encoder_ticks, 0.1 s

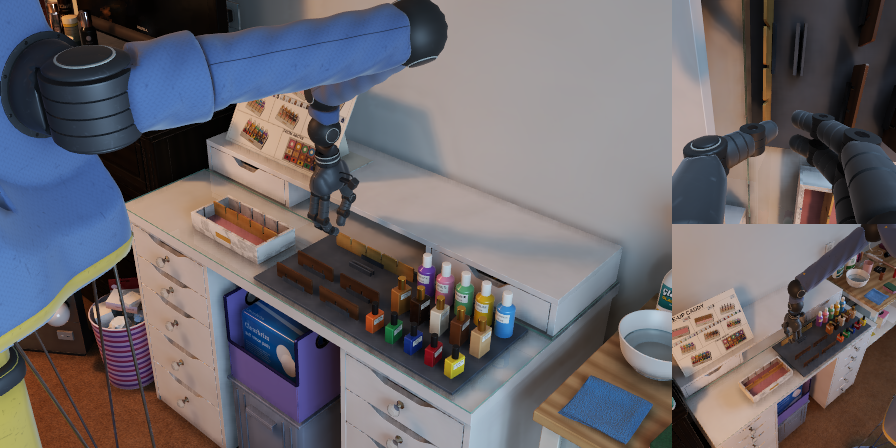R joints 93 28 -125 95 -55 -8 -14, 795 -171 107, 12 -2 -99, -98 18 -13, 13, tips 0 -19 176, 15 17 178, -15 17 178. Torso joints 826. Base. Camera -639 -1132 1136, 71 48 -51, 55 -83 -1
3105,2372,629,3133,1424,1960,1893,13,0,-19,176,15,17,178,-15,17,178,826,0,0,2048

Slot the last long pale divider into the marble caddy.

3108,2417,619,3137,1443,1941,1849,13,0,-18,176,15,17,178,-15,16,178,826,0,0,2048
